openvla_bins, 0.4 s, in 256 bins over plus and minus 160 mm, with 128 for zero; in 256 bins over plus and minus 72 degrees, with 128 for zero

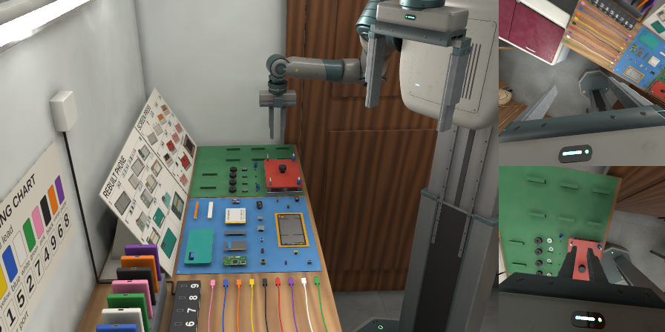R 102 -116 1760, 1 89 45, 100 -2 1, 26. L 258 -91 781, 2 89 46, -62 -35 70, 128. Base. Camera 843, -2 -89 -46

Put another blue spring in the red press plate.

82 163 149 128 128 128 52 127 128 128 128 128 128 255 128 128 128
